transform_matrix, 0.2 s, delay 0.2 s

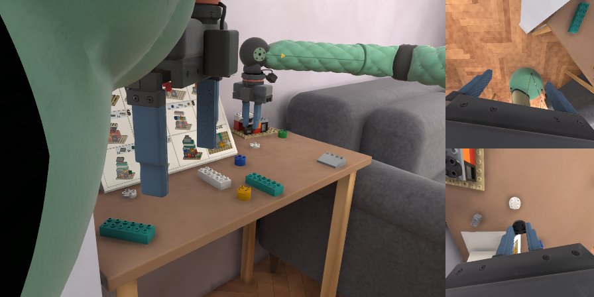R 791 -195 827, -1 0 -100, -99 -11 1, 25. L 406 434 995, 0 0 -100, 41 -91 0, 110. Base. Camera 177 645 1113, 62 -71 -34, -75 -66 3
right matrix: 0.109 -0.994 -0.007 0.791 -0.994 -0.109 0.005 -0.195 -0.006 0.007 -1.000 0.827; gripper: 0.025
left matrix: 0.914 0.406 -0.002 0.406 0.406 -0.914 -0.005 0.434 -0.004 0.004 -1.000 0.995; gripper: 0.110
base: 0.000 0.000 0.000

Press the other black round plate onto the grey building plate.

right matrix: -0.194 -0.981 -0.006 0.841 -0.981 0.194 0.003 -0.304 -0.002 0.006 -1.000 0.835; gripper: 0.000
left matrix: 0.914 0.407 -0.002 0.406 0.407 -0.914 -0.005 0.434 -0.004 0.004 -1.000 0.995
